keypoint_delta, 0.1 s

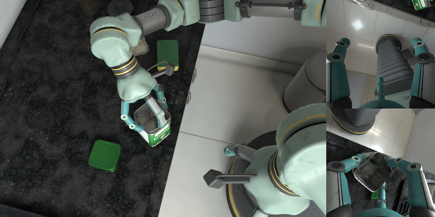R -25 766 305, 40 79 -47, -41 -31 -86, 65, tips 0 -50 147, 23 13 144, -37 26 147. L 154 546 88, 0 100 0, -51 0 86, 142, tips 0 82 147, 71 -41 147, -71 -41 147. Camera 880, -1 92 40, 100 1 0

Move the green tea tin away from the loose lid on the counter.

R500501500502502503498499495t500497500i502501500m498500500 L500500500500500500500500500
